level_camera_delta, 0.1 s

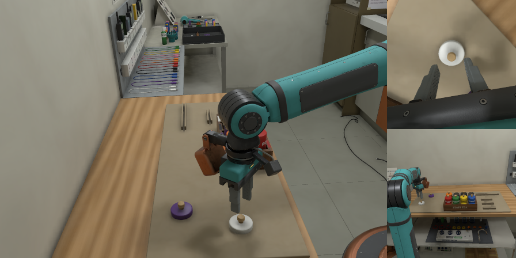R 84 528 632, 1 100 0, -60 0 -80, 42. Camera 1466, -2 47 88, 100 5 0

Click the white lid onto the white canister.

R500511499500500500500
